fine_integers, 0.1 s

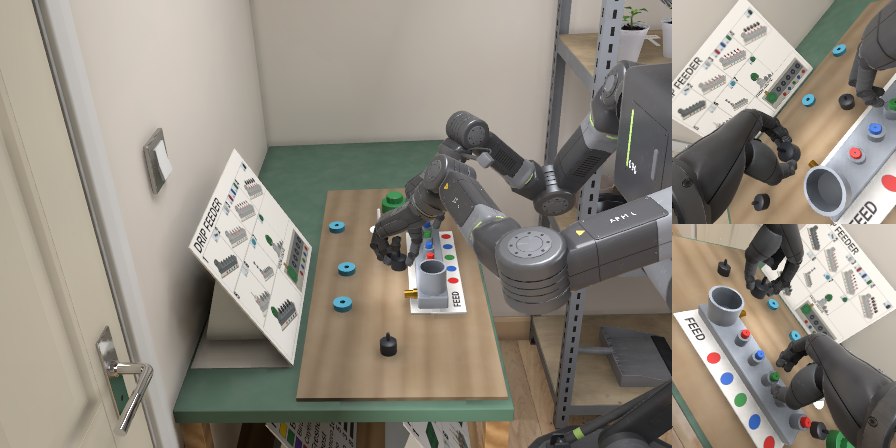R 430 -218 97, 0 0 -100, 92 39 0, 27, tips 15 25 124, 24 67 125, 6 67 125, -10 41 58, -22 41 52. L 502 -59 117, 0 0 -100, -92 38 0, 24, tips 15 -26 124, 24 -65 125, 7 -65 125, -10 -40 60, -21 -40 55. Base. Camera 565 1095 843, 4 -87 -49, -100 -1 -7
42964,-21780,9663,-17346,-26173,-40,2688,1538,2505,12437,2429,6662,12529,587,6725,12506,-987,4088,5797,-2203,4063,5241,50242,-5918,11687,17465,-26085,55,2442,1545,-2556,12418,2367,-6509,12489,669,-6489,12504,-956,-4000,6022,-2128,-4022,5454,0,0,0

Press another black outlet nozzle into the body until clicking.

43710,-24872,10983,-18600,-25275,-37,5509,1538,1096,12437,2426,8192,12529,587,8162,12505,-991,4067,6157,-2148,4018,5610,46329,-9489,13298,16897,-26452,42,919,1635,-3793,12120,2277,-5951,12327,641,-5831,12244,-958,-4055,5765,-2103,-4031,5361,-5,16,5
